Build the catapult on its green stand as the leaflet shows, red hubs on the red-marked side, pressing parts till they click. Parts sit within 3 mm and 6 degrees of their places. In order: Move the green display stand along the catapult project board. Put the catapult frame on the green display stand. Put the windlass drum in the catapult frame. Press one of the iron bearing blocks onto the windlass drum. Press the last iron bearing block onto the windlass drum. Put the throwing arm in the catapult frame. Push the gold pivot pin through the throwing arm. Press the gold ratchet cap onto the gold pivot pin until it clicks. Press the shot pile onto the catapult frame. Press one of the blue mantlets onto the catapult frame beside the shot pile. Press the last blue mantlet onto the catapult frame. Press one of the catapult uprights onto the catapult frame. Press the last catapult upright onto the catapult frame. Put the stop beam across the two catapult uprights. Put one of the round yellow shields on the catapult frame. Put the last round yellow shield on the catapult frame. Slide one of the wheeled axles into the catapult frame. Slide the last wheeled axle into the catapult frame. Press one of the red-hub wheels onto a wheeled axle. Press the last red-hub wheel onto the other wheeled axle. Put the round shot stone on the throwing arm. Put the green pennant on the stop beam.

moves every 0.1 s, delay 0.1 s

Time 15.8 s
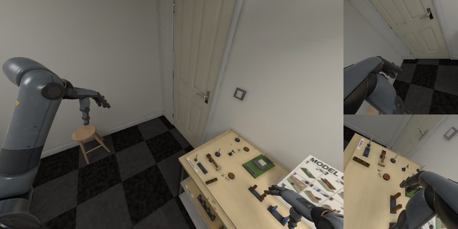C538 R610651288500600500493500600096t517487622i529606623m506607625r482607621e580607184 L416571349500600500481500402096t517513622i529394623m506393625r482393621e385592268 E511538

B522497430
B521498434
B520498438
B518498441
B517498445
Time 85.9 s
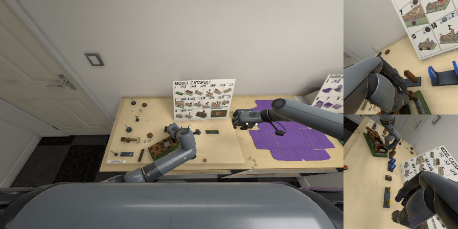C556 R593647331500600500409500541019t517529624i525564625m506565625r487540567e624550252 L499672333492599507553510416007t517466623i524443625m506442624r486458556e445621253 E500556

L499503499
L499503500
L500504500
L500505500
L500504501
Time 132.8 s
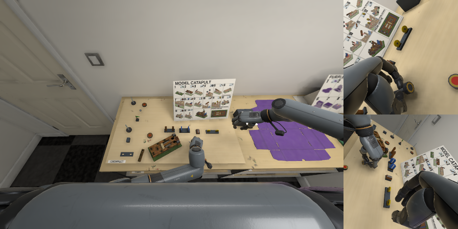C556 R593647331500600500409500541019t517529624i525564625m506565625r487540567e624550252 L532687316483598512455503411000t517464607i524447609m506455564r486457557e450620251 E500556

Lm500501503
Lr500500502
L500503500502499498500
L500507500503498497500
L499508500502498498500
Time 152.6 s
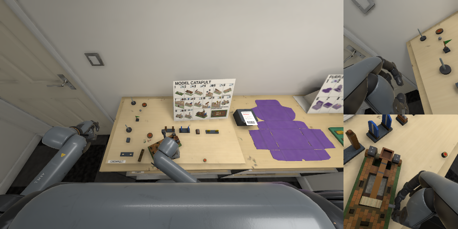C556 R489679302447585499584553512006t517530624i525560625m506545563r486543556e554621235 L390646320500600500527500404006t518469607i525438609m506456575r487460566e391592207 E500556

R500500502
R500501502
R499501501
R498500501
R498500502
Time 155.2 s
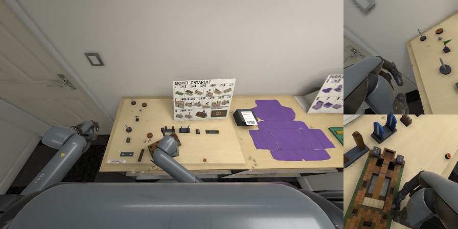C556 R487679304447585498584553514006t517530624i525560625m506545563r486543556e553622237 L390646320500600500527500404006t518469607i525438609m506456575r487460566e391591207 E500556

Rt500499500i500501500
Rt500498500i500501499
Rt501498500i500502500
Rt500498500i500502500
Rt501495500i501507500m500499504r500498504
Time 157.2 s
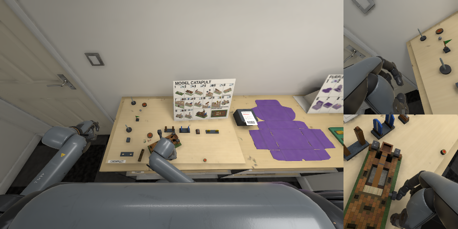C556 R484676300447585498584553514016t517523624i526569625m506544575r487540567e551621234 L390646321500600500527500404006t518469607i525438609m506456575r487460566e391591207 E500556

R498500505
hold
R500500500
hold
Ri500499500
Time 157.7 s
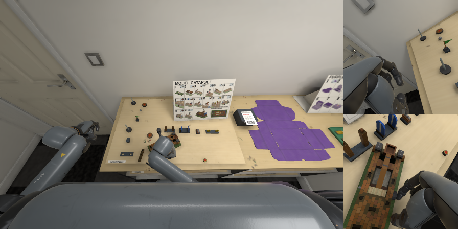C556 R483676301447585498584553514016t517523624i526569625m506544575r487540567e551622237 L390646320500600500527500404006t518469607i525438609m506456575r487460566e391592207 E500556

R505499498500499499500 L507501500500502501500t500506500i501495499
R514497495500497499500 L517503499500505502500t500507500i501493499
R526494497500493497500 L530505499500508504500
R540491503501489495500 L544507499500512506500i500497500
R549488508501487494500e537496503 L552509501501515507500
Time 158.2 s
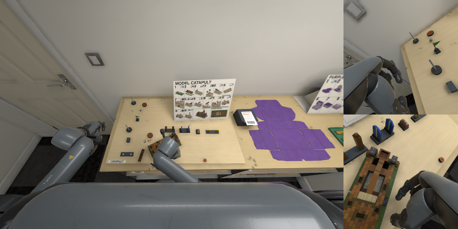C556 R491674301450586494584550520016t517523624i525568625m506544575r487540567e556621235 L400648320496600501518501402015t518476607i526431608m506456575r487460566e393593207 E500556

R552487510501485493500e540494506 L556510504502516508500
R552486511502485492500e540491505 L556511505502516508500
R551486511502485492500e541488503 L555511504502516507500
R552487510503484493500e542484501 L555511500503517506500
R552487510503484493500e542481498 L556510495503516506500
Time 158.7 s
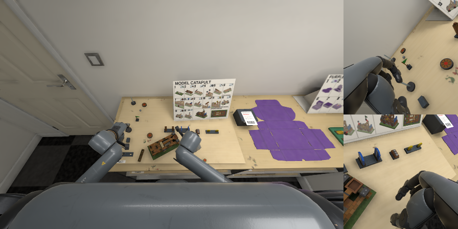C556 R520667306465593485581538546016t517523624i525568625m506544575r487540567e577617236 L429654322481598507487505401016t518476607i526431609m506456575r487460566e397601213 E500556

R553486509503485493500e541477496 L555510490504516506500
R553486510504485494500e541472494 L554510485504516506500
R552487510505485494500e541468492 L553510482504516506500
R552487509505485494500e539464490 L552510481505515505500
R553486509505485494500e536459488 L552511481505515505500
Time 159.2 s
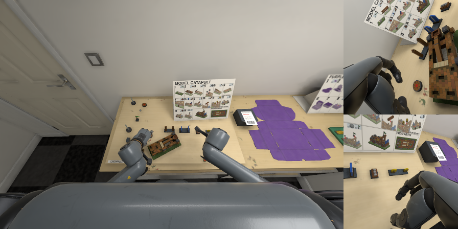C556 R550660312481597485567524570016t517523624i525568625m506544575r487540567e600603234 L459659316473594521457508410016t518476607i526431609m506456575r487460566e404607215 E500556

R553486509505485494500e533455487 L553511482505516505500
R553487509506485495500e529451487 L553511483506516504500
R553487509506485495500 L552511484506516503500
R553486509506485495500 L553510486506516503500
R552487509507485496500 L553510489506516503500
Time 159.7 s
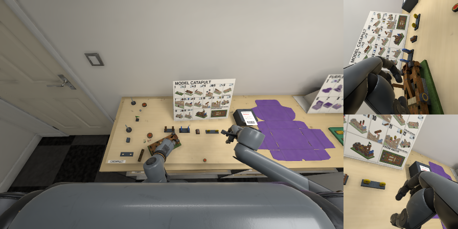C556 R579653317494599491545511589016t517523624i525568625m506544575r487540567e617578228 L488665307474588540432512428016t518476607i526431609m506456575r487460566e413613217 E500556

R548488508507486497500 L553511490507516503500
R541489507505488497500e506464494 L553511490507517502500
R528492505504492498500 L553511491507517502500
R512497502502496499500 L553511492507516501500e522509522
L552511491507516500500e522508523
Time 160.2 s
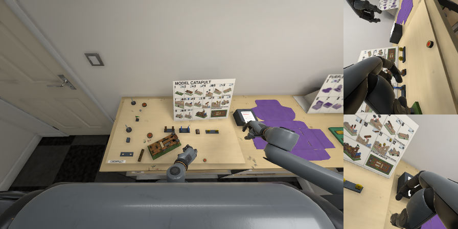C556 R600647321500600500525500597016t517523624i525568625m506544575r487540567e622557223 L519671303484580558412515454016t518476607i526431609m506456575r487460566e426619225 E500556

R500500500 L551511491507516500500e524506523
L546511493506515500500
L539511494505512499500
L528512496504509499500
L517514498502506499500
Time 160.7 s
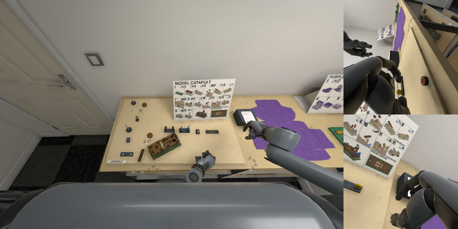C556 R601647321500600500524500597016t517523624i525568625m506544575r487540567e622557223 L544677299500572570404518481016t518476607i526431609m506456575r487460566e439622237 E500556

L508512499500503499500
L503506500
hold
L499500501500500500500
hold
hold
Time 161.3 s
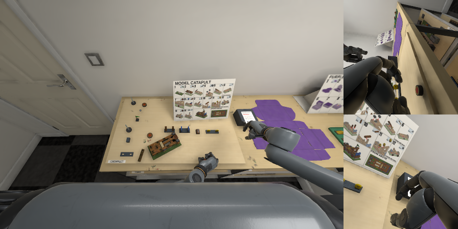C556 R601647321500600500525500597016t517523624i525568625m506544575r487540567e622557223 L548681299503571571403519485016t518476607i526431609m506456575r487460566e442622241 E500556

L499503499500495499500
L499507498500489499500
L500509497500487499500
L500511497499488499500
L500513498500492499500e513499505
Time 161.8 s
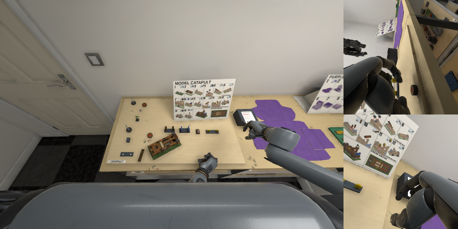C556 R601647321500600500525500597016t517523624i525568625m506544575r487540567e622557223 L547684298493571570407521470016t518476607i526431609m506456575r487460566e447621239 E500556

L500513499500496500500e508499513
L500511500e505499513
L500508501e503499510
hold
L499503499t500501501
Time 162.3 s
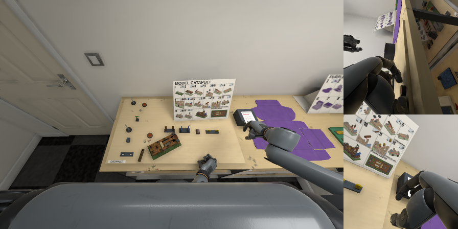C556 R601647321500600500525500597016t517523624i525568625m506544575r487540567e622557223 L547689298489571570409521465016t517476607i526431609m506456575r487460566e451621244 E500556

hold
Lt501496501i499504500
R500500501
Li500504500
Li500504500
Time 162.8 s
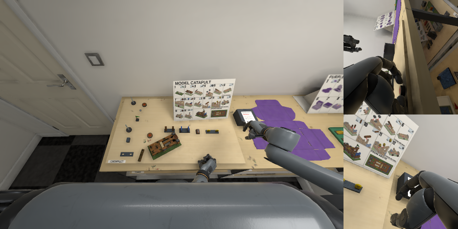C556 R601647322500600500525500597016t517523624i525568625m506544575r487540567e622557223 L547689297489571570409520465011t516473607i526434609m506456575r487460566e451621244 E500556

Lt502498500i500504500
Li500504500
Lt502497500i500505500
Lt501500500i500501500
Lt502498498i500503498m500500498r500500499
Lt502495497i500505497m500500497r500500497
L499500500t502494498i500506497m500500497
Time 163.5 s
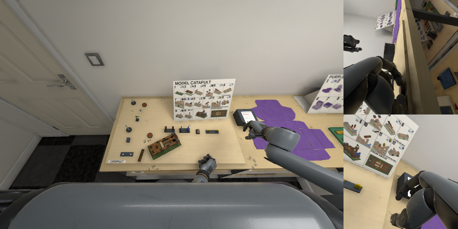C556 R601647321500600500525500597016t517523624i525568625m506544575r487540567e622557223 L547689298489571570409521465007t516471607i525439609m506456574r487460566e451621244 E500556

L499496500t501493498i499507497m500500497r500500497e497500503
L500491500t501495499i500506498m500500497r500500497e495500504
L500488501t501497499i500503499m500500497e494501503
L500491500t501498500i500502500m500500497r500500497e496501502
Lm500500497r500499498
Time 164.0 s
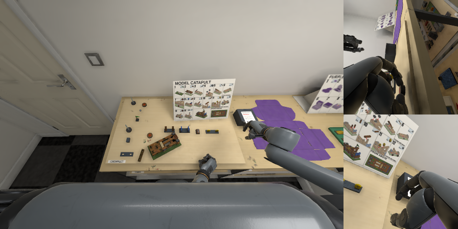C556 R601647321500600500525500597016t517523624i525568625m506544575r487540567e622557223 L547686298489571570409521465006t516470607i525440608m506456569r487460561e449621245 E500556

L500499500i500503499m500500497
Lr500499499
Lt501496499i500504498r500499499
R494501499499502501500t500502500i500499500 L499494500
R484503497498505502500 L499484500
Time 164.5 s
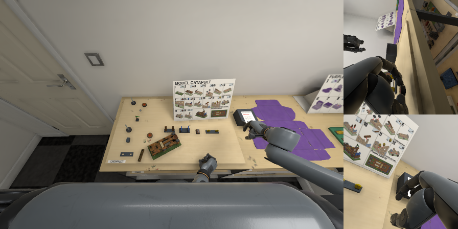C556 R601647321500600500525500597016t517523624i525568625m506544575r487540567e622557223 L547685298489571570409521465007t516471608i525439609m506456565r487459559e449621246 E500556

R472506495496509504500 L497473501497499499500
R461509493494512506500 L494462503494499498500
R454510492493514507500e495532510 L483464509488498497500t501495498i500504498
R450511492492516508500e491539513 L467476518481497496500i500505498m500499499r500499499e471500493
R448512492492516508500e486545512 L457488524476497494500t501494498i500506498e464498503
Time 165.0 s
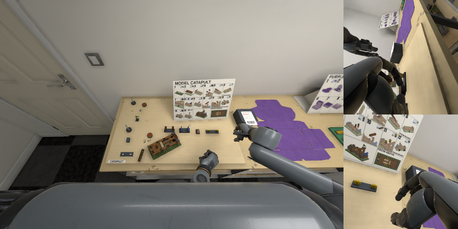C556 R584651318491599492542511590014t517525624i525567625m506544575r487540567e621568226 L544670299491578562410519461006t516471608i525440609m506456565r487458558e441622240 E500556

R447512492493516509500e481546510 L454495526474497492500t501493498m500499499r500499499e462496512
R448512491494516509500e477544508 L453498526474497492500i499507497m500500499r500500499e460492520
R449512489494515509500e474541506 L453499525474497492500t502492497e458488527
R450512488495515510500e472537503 L454500524474497491500
R450512487496516511500e470534500 L454501524474497490500
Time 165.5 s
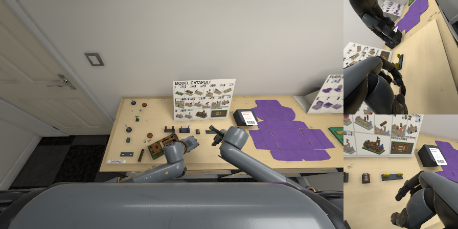C556 R555658312471595485563530571014t517525624i525567625m506544575r487540567e610592231 L519668311502598519414511450006t516470607i525440609m506455564r486457557e420618247 E500556

R449512487496516511500e468531498 L453501525474497490500
R449513488496516510500e466528497 L452501525474497489500
R450513488497516510500e465525495 L451502526474496489500e472473526
R450512488498516511500e465522491 L451503526474496488500e485483517
R450512487499516511500e465518489 L452505525474497487500e496490516
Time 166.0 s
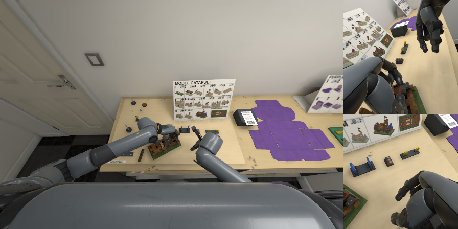C556 R527664305450586491574548547014t517525624i525567625m506544575r487540567e592609229 L494668323522594473419502442006t516470607i525440609m506455564r486457557e399604263 E500556

R450513487499516511500e464514488 L453507525475497487500
R450513487500516511500e465511487 L462515520479497489500
R451512489500515511500 L477526512486498493500
R458511490501513510500 L490529503493499496500
R467510493501510508500 L499525497
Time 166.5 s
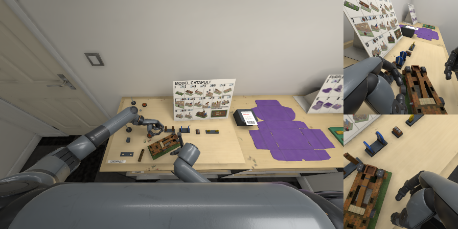C556 R498671299433574508573564523014t517525624i525567625m506544575r487540567e572617223 L473674333542570442422496438006t516470607i525440609m506455564r486457557e403603272 E500556

R476510496501507505500 L503519493
R484511501501505503500 L505512492
R491509503e495502505 L503507494t501495498i499505497
Lt501497499i500503498
Lm500500501r500500501
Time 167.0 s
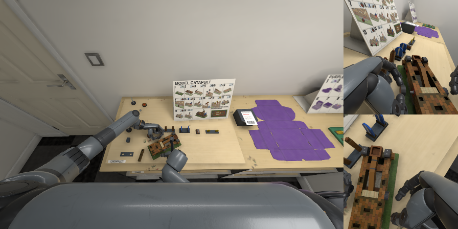C556 R485676298428567518570570515014t517525624i525567625m506544575r487540567e563618221 L473682330543569441422496438006t516470607i525440609m506455564r486457557e408606273 E500556

R501500500
Lm500500502
R499500502 L500500497500499501500
R497500506 L500500494500498502500
R497500507499500500500 L501499493501498502500
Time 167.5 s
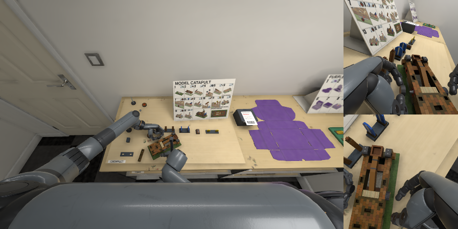C556 R485676299428567518570570515014t517525624i525567625m506544575r487540567e563618222 L473683330543569441422495437006t516470607i525440609m506455566r486457558e407606272 E500556

hold
R499500501
hold
hold
R499500501 Lt502495499i500506498
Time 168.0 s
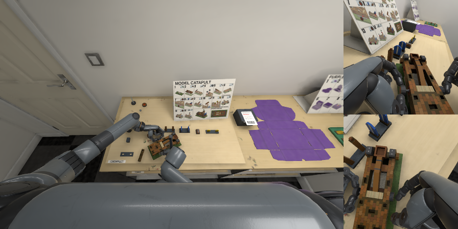C556 R484676300428568517570570514014t517525624i525567625m506544575r487540567e561619223 L474683328543570443423494436006t516470607i525440609m506455566r486457558e405606270 E500556

R499500502 L499499499500501499500t502494498m500500499
R499500502 L500499498m500500498r500500499
R499500501 L501499498t501493498
L502501498
R500499501 Li499506497
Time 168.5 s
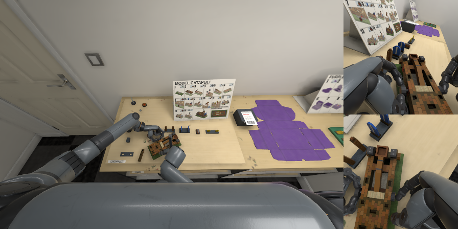C556 R484676301428568517570570514014t517525624i525567625m506544575r487540567e561619224 L474682327543570442423495437006t516470608i525440609m506455564r486457557e405606269 E500556

L501501499
R499500501 L501500499
L501500498
hold
Ri500499500 L500500499
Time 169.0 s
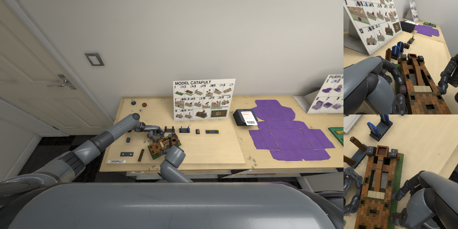C556 R484676301428568517570570514014t517525624i525568625m506544575r487540567e561619224 L474682327543570442423495437006t515470608i525440609m506455564r486457557e405606269 E500556

hold
hold
R499500502 L501500498
R498499504 L502500496
R498499504 L503500495t502492497i499508496
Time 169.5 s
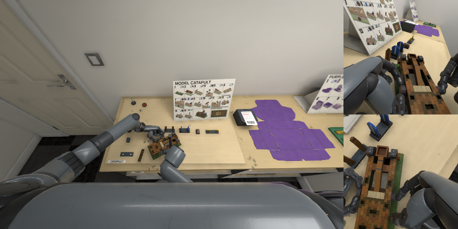C556 R484676301428568517570570514014t517525624i525567625m506544575r487540567e561619224 L475682326543570442423495437006t515470608i525440609m506455564r486457557e405606269 E500556

R498499505501500501500 L503501495t503491497i499509496
R498499505 Lt503490496i499510495
L502502495499501500500t504488495i499511494
R499499501 L501502497t504487495i499512494
R501499498 L499501500i499513493
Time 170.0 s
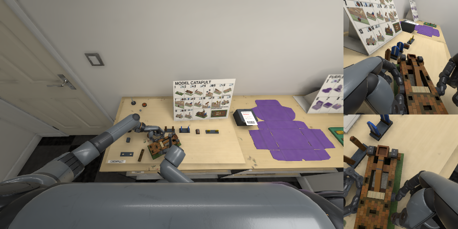C556 R484677302428568517570570513013t517525624i525567625m506544575r487540567e560619225 L475682326543570443423495436005t514469607i525440608m506455564r486457557e404606269 E500556

R502499496 L499501502t505487495
R503500495 L499501503t504488495i499511494m500500499
R502500497 L499500502t504493498i500507497
Lt503494498i499506497
hold
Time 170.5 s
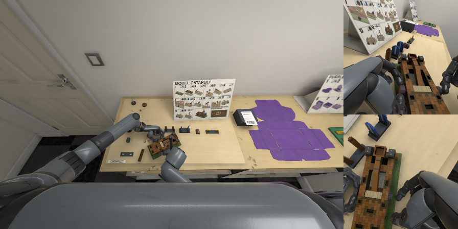C556 R484676300428567518569571515013t517525624i525567625m506544575r487540567e561619223 L474682327542569442423494437005t515469607i525440608m506455563r486457557e405606270 E500556

hold
hold
hold
hold
R497500505500501500500 L502500497
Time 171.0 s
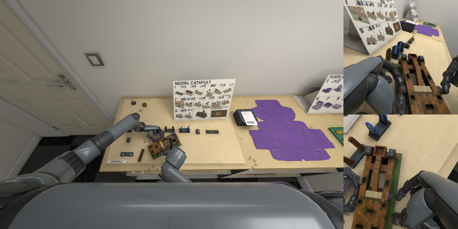C556 R484676300428567517569571515013t517525624i525567625m506544575r487540567e562619223 L474682327542570442423494437006t516470608i525440609m506455563r486457557e405606269 E500556

R495500509 L503500495
R495500508 L502500495
R497499506i500501500 L503500494t502492497i499508496
L503501493t503491497i499509497
Ri500502500 L502502494t503490496i499509496
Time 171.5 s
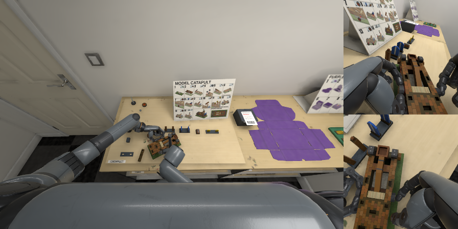C556 R483677302429568517570570513013t517525624i525566625m506544575r487540567e559619224 L475682326543570443423495436005t515469607i525440607m506455563r486457557e404606268 E500556

R499499501 L501502497t504489496i499510496
R501499498 L499502500t504488495i499511495
R502499496e506499497 L498502501t504487494i499511495
R503500495e506499498 L498500503t503489495i499510496
R502500497 Lt503493497i500506498
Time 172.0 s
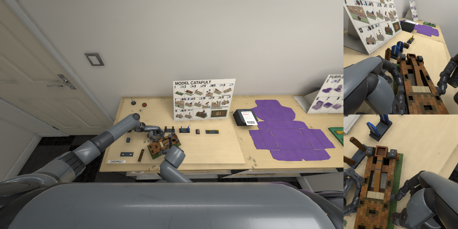C556 R484676301428567518570571514014t517525624i525568625m506544575r487540567e560619223 L475682326542569442423494437004t515468607i525441607m506455563r486457557e405606269 E500556

Lt503495498i500505499
Li500505498
hold
hold
L500500500
